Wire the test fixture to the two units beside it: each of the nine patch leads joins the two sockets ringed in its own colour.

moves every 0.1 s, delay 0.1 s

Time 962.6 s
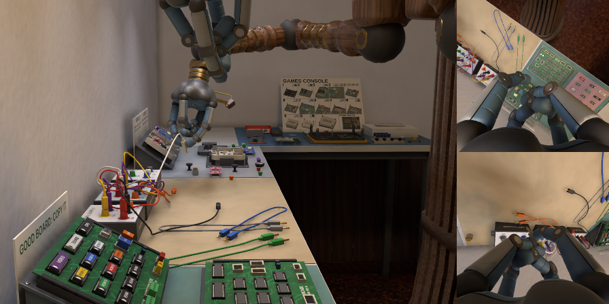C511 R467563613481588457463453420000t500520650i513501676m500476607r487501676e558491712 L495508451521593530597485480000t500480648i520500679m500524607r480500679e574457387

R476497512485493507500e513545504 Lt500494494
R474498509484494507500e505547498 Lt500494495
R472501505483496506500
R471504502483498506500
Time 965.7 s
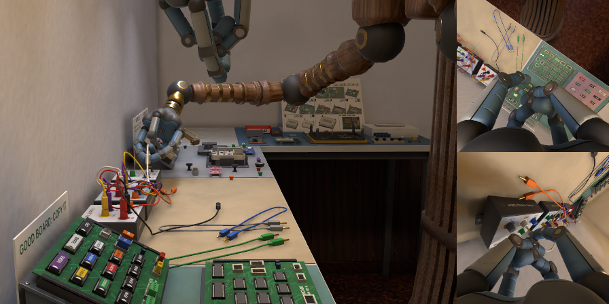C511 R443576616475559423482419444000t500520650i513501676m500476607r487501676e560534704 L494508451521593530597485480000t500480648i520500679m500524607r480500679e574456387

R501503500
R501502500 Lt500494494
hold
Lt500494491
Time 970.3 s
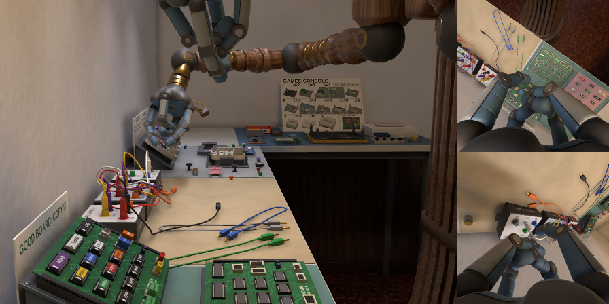C511 R453565623483582445476442422000t500520649i520501679m500476607r480500679e557504711 L495508451521593530597485480000t500480650i520500679m500524608r480500679e574456387

R519501471517496496500e465460482 Lt500494493
R520503469517496496500e462462477
R520504468517496496500e460464472 Lt500494494
R520505467517495496500t500506491e458469467 Lt500494494
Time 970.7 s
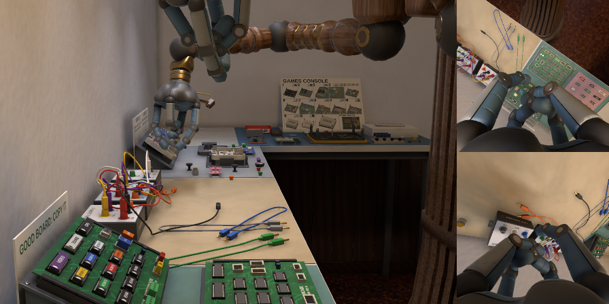C511 R462566610492595470478469407000t500520650i520501679m500476607r480500679e540483701 L495509451521593530597485480000t500480649i520500679m500524607r480500679e574457387

R520504467517495496500e457473463 Lt500494495
R520506468517496497500t500506492e457476458
R520507468517496497500e456479451
R521508468517496497500e456484445 Lt500494491
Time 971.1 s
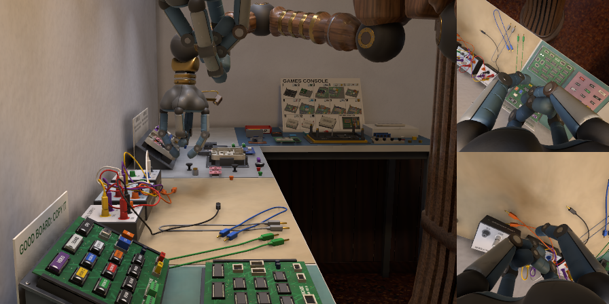C511 R471569596498600496484495401000t500520648i520501679m500476607r480500679e521471683 L494509451521593530597485480000t500480650i520500679m500524608r480500679e574456387

R521509468517496498500t500506494e458489441
R520510468517496498500t500506495e460494437 Lt500494491
R520511468517496498500e463499434
R521511468517495498500t500506495e467504432 Lt500494494
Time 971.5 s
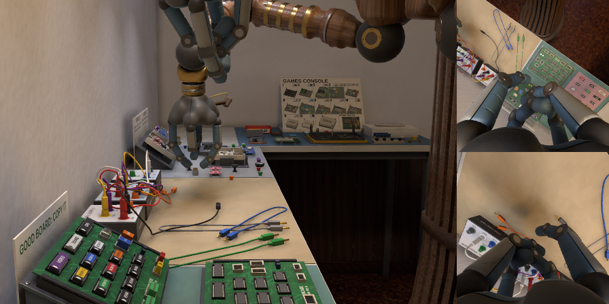C511 R479574582502598522490522403000t500520650i520501679m500476607r480500679e504467657 L494509451521593530597485480000t500480648i520500679m500524607r480500679e575456387

R521513468517495499500e471508429
R521515469517496499500t500506491e475513425 Lt500494495
R521518470517496499500
R519521473516496500500 Lt500494494
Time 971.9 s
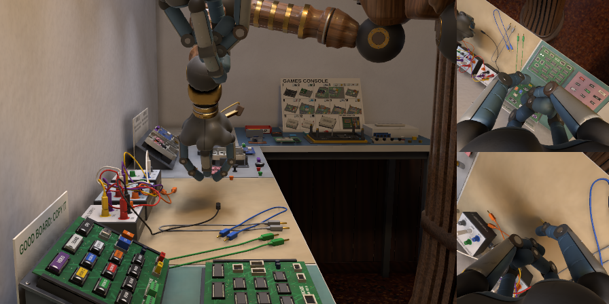C511 R488580569501588547497547412000t500520649i520501679m500476607r480500679e493472625 L494509451521593530597485480000t500480650i520500679m500524607r480500679e575456387

R514523480512497501500
R510521487507498500500 Lt500494491
R505513495t500506495
R502505500
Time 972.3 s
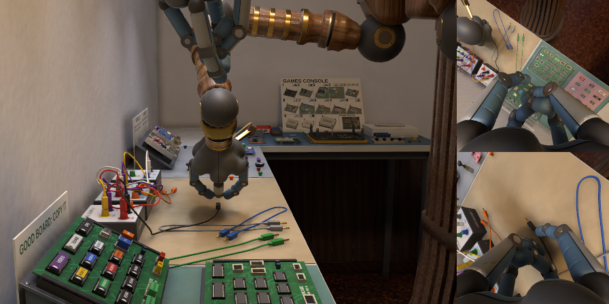C511 R493589561499579561501561421000t500520648i520501679m500476607r480500679e490481608 L494509451521593530597485480000t500480649i520500679m500524608r480500679e574456388

Rt500506495 Lt500494493
Rt500506494
Lt500494494
Rt500506491 Lt500494494
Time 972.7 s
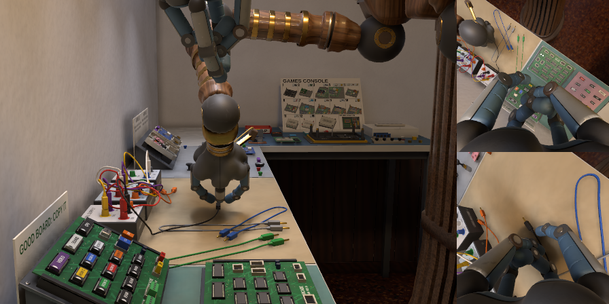C511 R493590561499580560501560420000t500520650i520501679m500476607r480500679e490481609 L495509451521593530597485480000t500480649i520500679m500524607r480500679e575456387

Rt500506491 Lt500494495
hold
R501500502e500500497
Re500500498 Lt500494491
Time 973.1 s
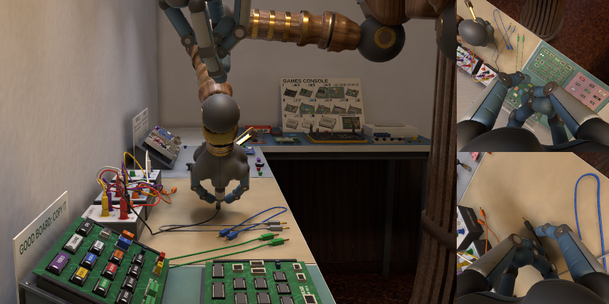C511 R493590561499580560501560420000t500520648i520501679m500476607r480500679e490481608 L495509451521593530597485480000t500480650i520500679m500524608r480500679e574456387

R501500502t500506494
Rt500506495 Lt500494491
hold
hold
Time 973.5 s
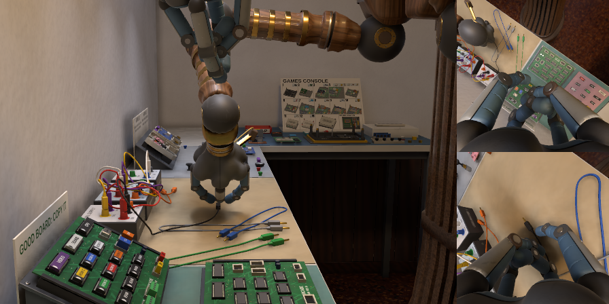C511 R493590561499580560501560420000t500520650i520501679m500476607r480500679e490481609 L494509451521593530597485480000t500480648i520500679m500524607r480500679e574456387

R499501509505501501500 Lt500494494
R498504518509501501500t500506491 Lt500494495
R499508519509500500500e500507489 Lt500494495
R499511516508500500500
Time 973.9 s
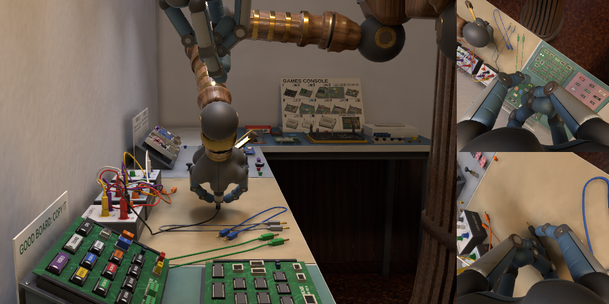C511 R493592567500573568500568427000t500520648i520501679m500476607r480500679e490482606 L494509451521593530597485480000t500480650i520500679m500524607r480500679e574456388

R499509510505500500500
R501507504 Lt500494491
R501505501t500506495
R501503500
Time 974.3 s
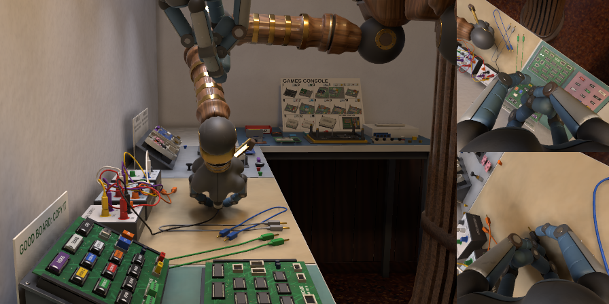C511 R492596570500570571500571430000t500520649i520501679m500476607r480500679e490485604 L494509451521593530597485480000t500480648i520500679m500524608r480500679e574457388

Rt500506495 Lt500494493
Rt500506494i499500500
Ri499500499 Lt500494494
Rt500506491r500501499 Lt500494494
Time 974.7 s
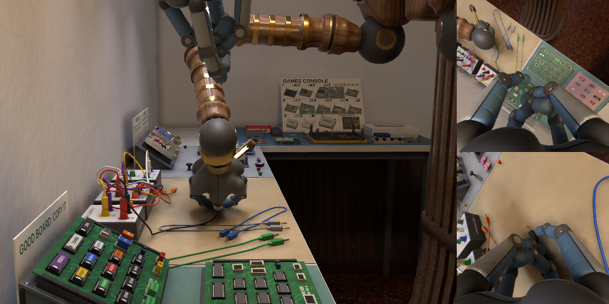C511 R492596569500570571500571430000t500520650i520500679m500476607r480499679e490486604 L495509451521593530597485480000t500480649i520500679m500524607r480500679e574457388

Ri499501499r501501499 Lt500494495
Ri500501500r501502498
Ri501500501r500501500
Ri490500499r510500499 Lt500494491
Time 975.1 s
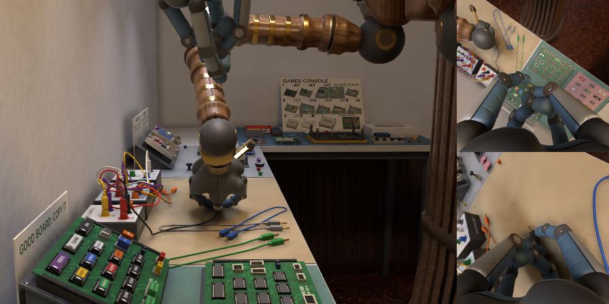C511 R492596569500570571500571430000t500520648i519500678m500476607r481500678e490486604 L494509451521593530597485480000t500480650i520500679m500524608r480500679e574457388

Rt500506494i494500498r520499488
Rt500506495i482500491 Lt500494491
Ri480500488r520500487
Rt500506494r519500486 Lt500494494
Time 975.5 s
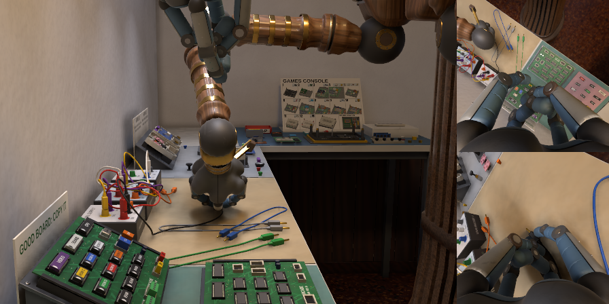C511 R492596569500570571500571430000t500520650i516500679m500476607r490500674e490486604 L494509451521593530597485480000t500480648i520500679m500524607r480500679e574457388

Ri480500488
Rt500506491 Lt500494495
Rr518501487
Lt500494494
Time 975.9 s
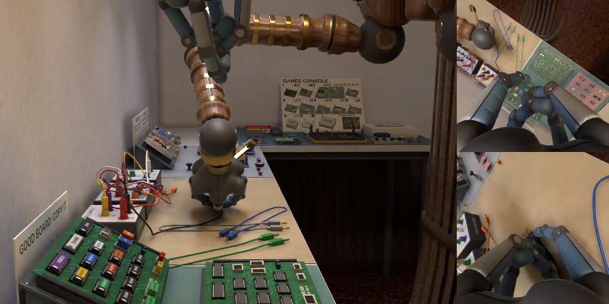C511 R492596569500570571500571430000t500520648i516500679m500476607r491500674e490486604 L494509451521593530597485480000t500480651i520500679m500524607r480500679e574457388

hold
Lt500494491
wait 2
R500493502497501500500 Lt500494493
R499485502493502500500
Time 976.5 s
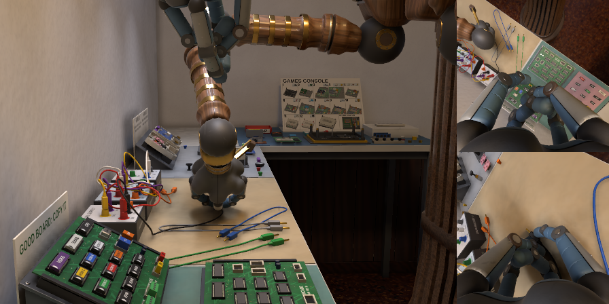C511 R492595569500571570500570429000t500520649i516500679m500475607r491500674e490485606 L494509451521593530597485480000t500480648i520500679m500524607r480500679e574457388

R498478502489503500500 Lt500494494
R496474503487505500500e504477536 Lt500494494
R494475503485507500500e506478540 Lt500494495
R493477501484508500500
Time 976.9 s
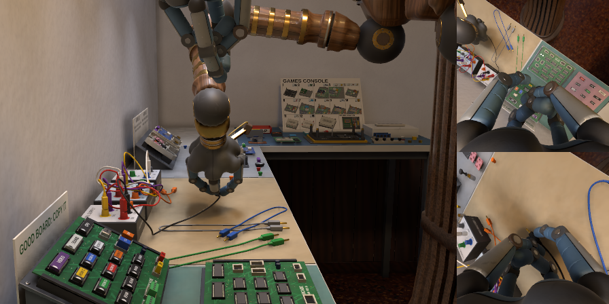C511 R490585569504583555494555417000t500520648i516500679m500476607r491500674e492475622 L495508451521593530597485480000t500480650i520500679m500524607r480500679e574456388

R492479501484509500500
R491481502484509500500 Lt500494491
R490483503485509501500
R491484502485510501500 Lt500494491
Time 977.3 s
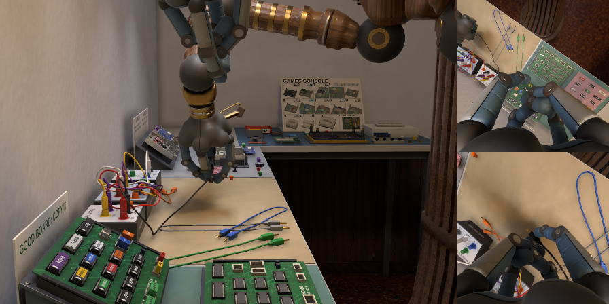C511 R486577569509594533482534408000t500520648i516500679m500476607r491500674e497471641 L494509451521593530597485480000t500480648i520500679m500524608r480500679e575457387

R490485502485510502500e514497539
R489487503485510503500 Lt500494494
R490487503485510503500
R490488503485509503500 Lt500494495
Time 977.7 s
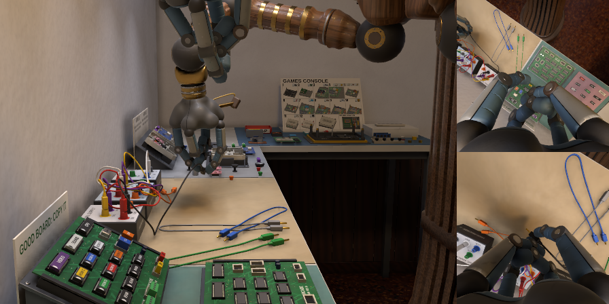C511 R482572569509599512468515406000t500520648i516500679m500476607r491500674e502470654 L495509451521593530597485480000t500480649i520500679m500524607r480500679e575456387

R488489503485509504500
R488489503485509505500e519509535 Lt500494494
R488489504485509506500e520509533
R487490503485510506500e520511531 Lt500494491
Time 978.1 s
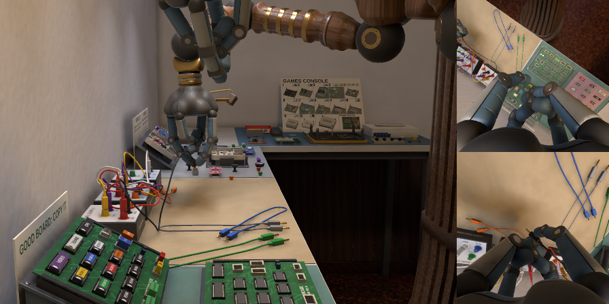C511 R475566569501599486453488412000t500520648i516500679m500476607r491500674e512473673 L494509451521593530597485480000t500480650i520500679m500524608r480500679e575456387

R487491503485509506500
R487491504486509507500
R486492504486509508500 Lt500494493
R486494503486509508500
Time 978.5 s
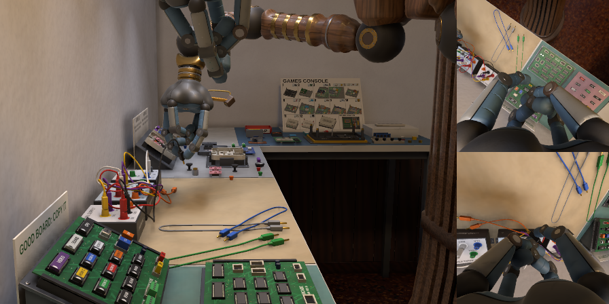C511 R469563569489594469445468423000t500520649i516500679m500475607r491500674e519478683 L494509451521593530597485480000t500480648i520500679m500524607r480500679e575456387

R485494503487509509500 Lt500494494
R484495502487510509500e518519519 Lt500494494
R483497502487510510500e516522515 Lt500494495
R481499502488510510500e514530514
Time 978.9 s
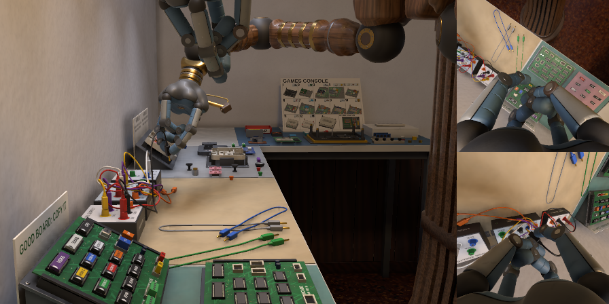C511 R460560569469582452441444442000t500520648i516500679m500476607r491500674e530488695 L495508451521593530597485480000t500480650i520500679m500524607r480500679e575456387

R478502501489510511500
R476507500489510511500 Lt500493491
R477516500490509510500
R480524500493509509500 Lt500494491
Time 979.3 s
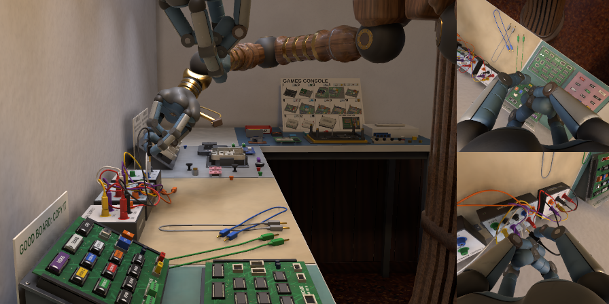C511 R448563569451568446443428461000t500520648i516500679m500476607r491500674e535507698 L494508451521593530597485480000t500480649i520500679m500524608r480500679e574457387

R487525500496506507500
R495522500498503504500e506531496 Lt500494493
R499514501 Lt500494494
R501505501 Lt500494495
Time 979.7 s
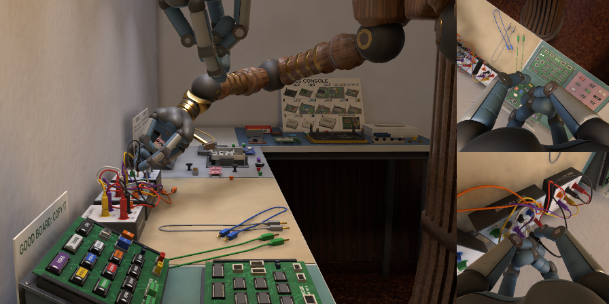C511 R444572569443562446446423467000t500520648i516500679m500476607r491500674e538522696 L494508451521593530597485480000t500480649i520500679m500524607r480500679e575456387

hold
R501500500 Lt500494494
hold
Lt500494491
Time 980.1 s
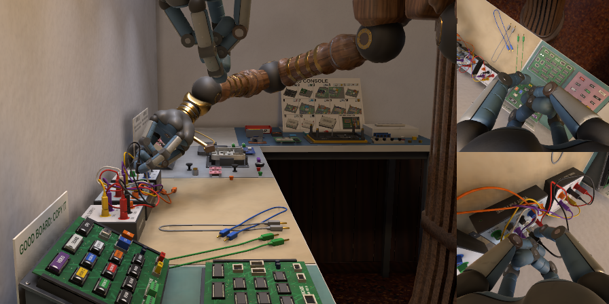C511 R444572569443563446446423467000t500520648i516500679m500476607r491500674e538522696 L494509451521593530597485480000t500480650i520500679m500524608r480500679e574457387

hold
Lt500494491
R502499500
hold
R501499500 Lt500494494
Lt500494495
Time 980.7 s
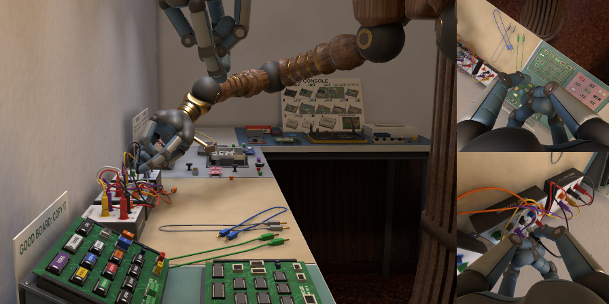C511 R444572569443563446446423467000t500520648i516500679m500476607r491500674e538522696 L494509451521593530597485480000t500480649i520500679m500524607r480500679e574457387

Lt500494495
hold
R501500500499499499500
R501500500498497498500 Lt500494491
R500500501498496497500
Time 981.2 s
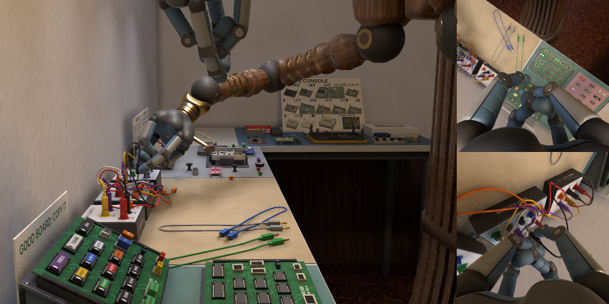C511 R444573569445563444445423467000t500520648i516500679m500476607r491500674e538521697 L495509451521593530597485480000t500480649i520500679m500524608r480500679e574457387

R499501502497495495500
R500501501497494495500 Lt500494493
R500499501497495496500
R500499501498496497500 Lt500494494
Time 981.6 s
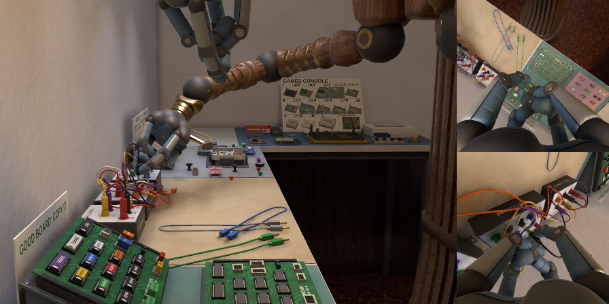C511 R444573569453564439443425466000t500520648i516500679m500476607r491500674e536513697 L494509451521593530597485480000t500480648i520500679m500524607r480500679e574457387

Lt500494494
Re496494498 Lt500494495
hold
hold
